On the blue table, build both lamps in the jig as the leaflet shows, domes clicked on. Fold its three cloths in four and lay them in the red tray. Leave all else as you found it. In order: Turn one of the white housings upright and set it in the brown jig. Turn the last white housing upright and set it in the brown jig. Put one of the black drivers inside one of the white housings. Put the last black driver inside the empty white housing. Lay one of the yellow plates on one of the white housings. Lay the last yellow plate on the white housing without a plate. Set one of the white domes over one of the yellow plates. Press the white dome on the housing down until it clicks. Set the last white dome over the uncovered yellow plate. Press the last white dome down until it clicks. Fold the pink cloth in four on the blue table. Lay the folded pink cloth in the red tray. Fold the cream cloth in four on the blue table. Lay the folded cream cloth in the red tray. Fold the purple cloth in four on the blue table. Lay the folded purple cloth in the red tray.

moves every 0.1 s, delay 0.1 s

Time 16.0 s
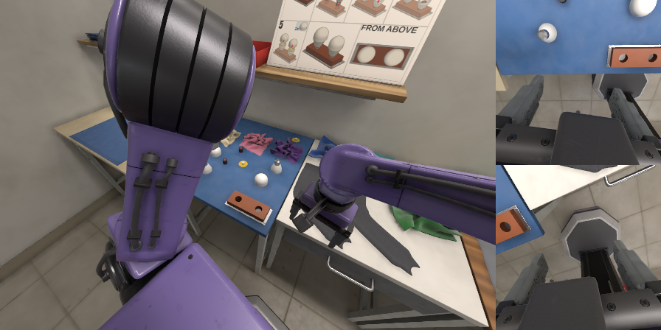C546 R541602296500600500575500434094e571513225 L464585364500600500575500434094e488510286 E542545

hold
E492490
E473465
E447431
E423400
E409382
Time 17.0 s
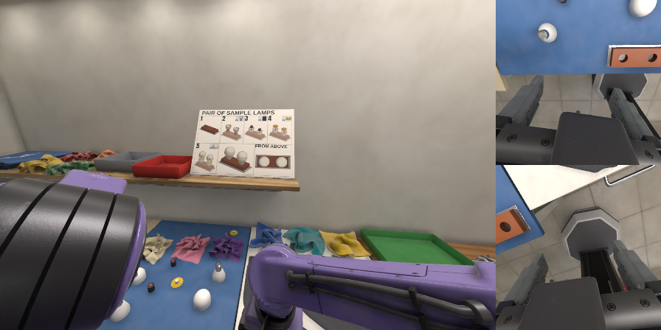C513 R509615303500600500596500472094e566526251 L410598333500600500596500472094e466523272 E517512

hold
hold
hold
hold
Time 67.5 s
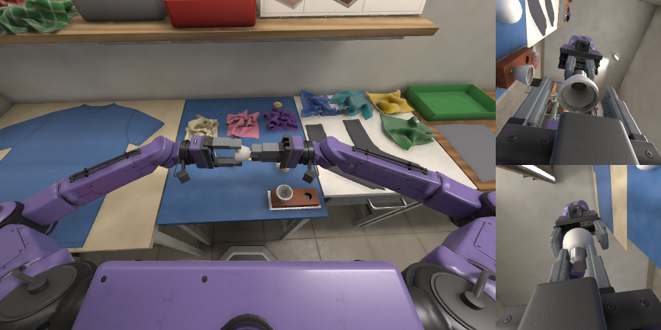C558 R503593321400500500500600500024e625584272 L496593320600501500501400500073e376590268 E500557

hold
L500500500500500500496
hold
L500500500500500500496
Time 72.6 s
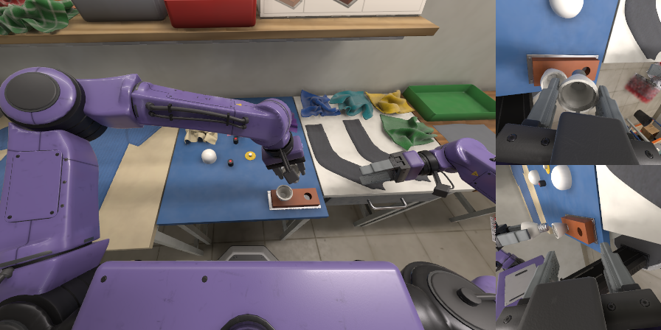C558 R589613313413550499550587500060e634566232 L535607311536593500593464500052e433540303 E500557

L530513489500500519500e567492493
L531514489501500519500e568498490
L529514490501500517500e563506489
L527512492501500515500e556510488
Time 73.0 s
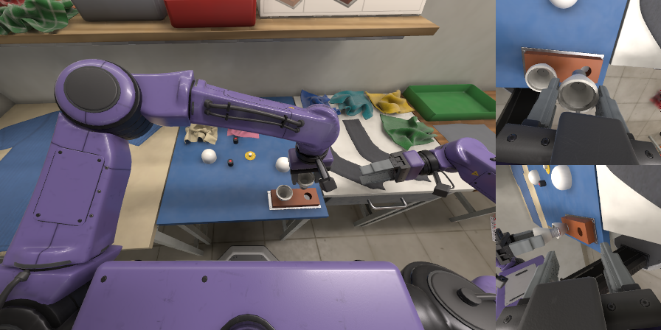C558 R589613313413550499550587500060e634566232 L546611307513599500599487500052e457539300 E500557

L521509493500500512500e544511489
L515506495500500509500
L508504497
hold
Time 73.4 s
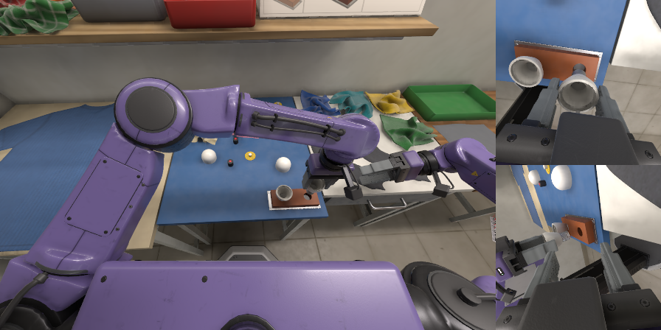C558 R589613313413550499550587500060e634566232 L552614306501600500600499500052e468542298 E500557

L501500499500500500500
hold
hold
hold
hold
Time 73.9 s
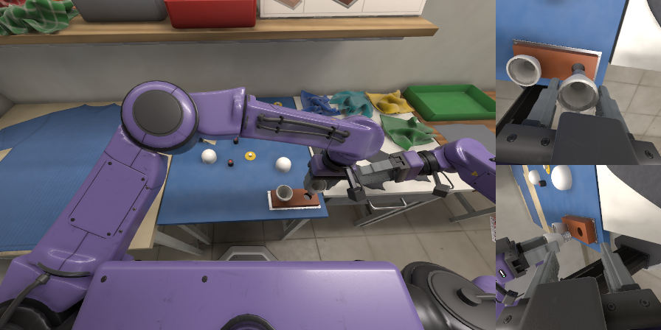C558 R589613313413550499550587500060e634566232 L552615305500600500600500500052e470542297 E500557

L499506500
L499513500
L499519499
L499519499
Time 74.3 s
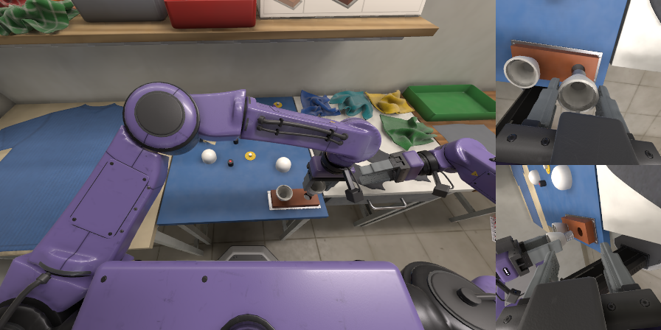C558 R589613313413550499550587500060e634566232 L552618305500600500600500500052e471544297 E500557

L499514499
L499509500
L499507500
L500508500e501507502
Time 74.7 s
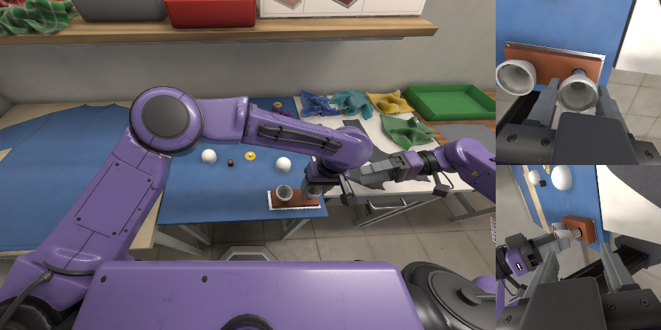C558 R589613313413550499550587500060e634566232 L552622305500600500600500500052e471545297 E500557

L500509500e500510504
L500509500e500512505
L500508500e499511505
L499509500e500510504
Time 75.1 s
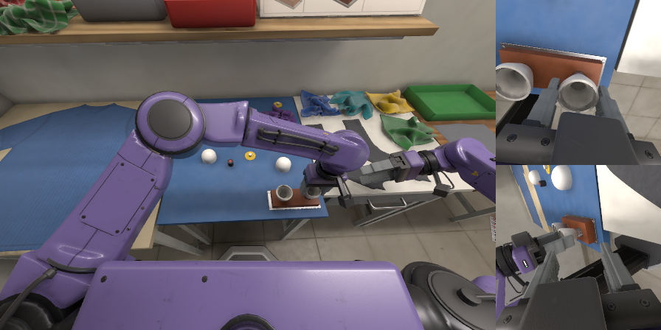C558 R589613313413550500550587500060e634566232 L552625305500600500600500500052e471548299 E500557

L499508500e500510504
L499506500e500505502
L500503500
hold
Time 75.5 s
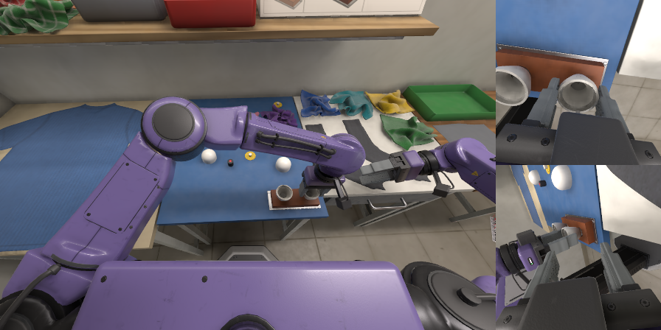C558 R589613313413550500550587500060e634566232 L552627305500600500600500500052e471551300 E500557

hold
L500502500500500500516
hold
hold
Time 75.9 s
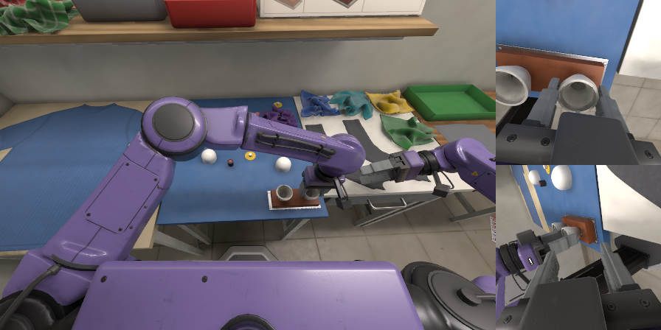C558 R589613313413550499550587500060e634566232 L552628305500600500600500500068e471551300 E500557

hold
hold
hold
hold
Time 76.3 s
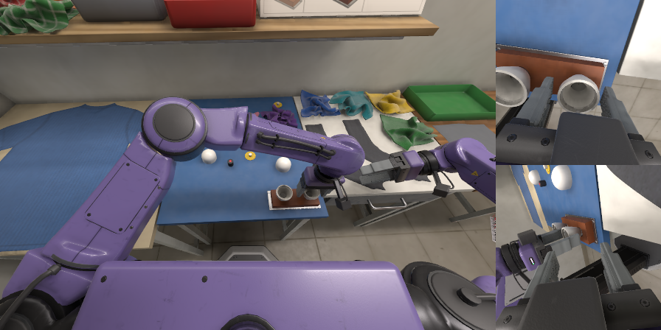C558 R589613313413550499550587500060e634566232 L552628305500600500600500500068e471551300 E500557

hold
hold
L500493500
L499486500500500500496
L497476501
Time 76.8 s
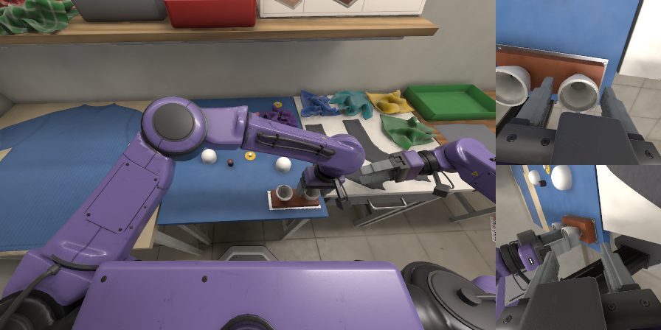C558 R589613313413550499550587500060e634566232 L552626305500600500600500500064e471550299 E500557

L492472503499500501496e491488500
L480476509e479488505
L466486515500500500496e467490510
L455494521500500500500e457491512
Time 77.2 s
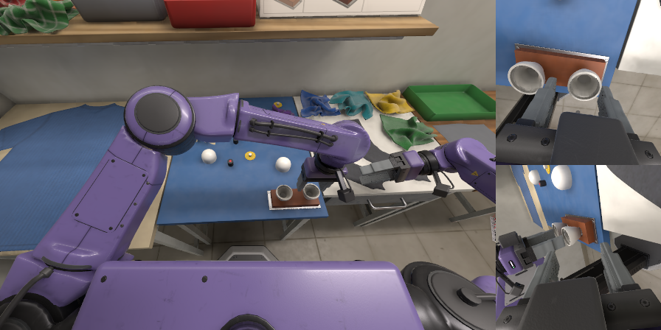C558 R589613313413550500550587500060e634566232 L546618308500600500600500500056e464545301 E500557

L450498523500500500496e454494512
L449499524e453497510
L449500524500500501496e453499508
R500500500 L449501524
